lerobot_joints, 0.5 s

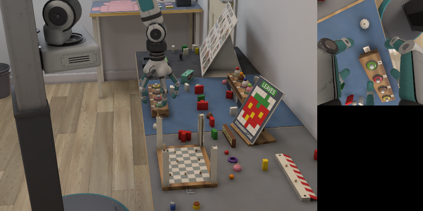R joints 23 25 139 0 16 -114, 367 -131 94, 0 0 -100, -1 100 0, 106, tips 0 -65 146, 58 -19 147, 35 48 147, -34 48 147, -56 -18 147. Torso joints 751. Base. Camera -121 -1567 756, 29 86 -42, 94 -33 -3
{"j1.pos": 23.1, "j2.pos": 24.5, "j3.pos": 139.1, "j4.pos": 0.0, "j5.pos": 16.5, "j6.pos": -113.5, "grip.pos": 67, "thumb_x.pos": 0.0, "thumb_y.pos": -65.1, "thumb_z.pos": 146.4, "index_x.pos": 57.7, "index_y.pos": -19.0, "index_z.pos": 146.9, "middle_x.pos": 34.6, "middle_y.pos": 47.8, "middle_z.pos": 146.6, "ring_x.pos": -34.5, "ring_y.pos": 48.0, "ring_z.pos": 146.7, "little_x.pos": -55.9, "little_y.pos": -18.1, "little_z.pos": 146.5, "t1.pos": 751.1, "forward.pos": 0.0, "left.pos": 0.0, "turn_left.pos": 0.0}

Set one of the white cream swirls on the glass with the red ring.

{"j1.pos": 28.2, "j2.pos": 25.9, "j3.pos": 138.7, "j4.pos": -0.3, "j5.pos": 15.4, "j6.pos": -118.2, "grip.pos": 43, "thumb_x.pos": 0.0, "thumb_y.pos": -48.8, "thumb_z.pos": 146.4, "index_x.pos": 37.2, "index_y.pos": -11.6, "index_z.pos": 147.0, "middle_x.pos": 21.5, "middle_y.pos": 29.3, "middle_z.pos": 146.7, "ring_x.pos": -21.4, "ring_y.pos": 29.4, "ring_z.pos": 146.8, "little_x.pos": -35.5, "little_y.pos": -11.8, "little_z.pos": 146.6, "t1.pos": 751.1, "forward.pos": 0.0, "left.pos": -0.1, "turn_left.pos": 0.0}
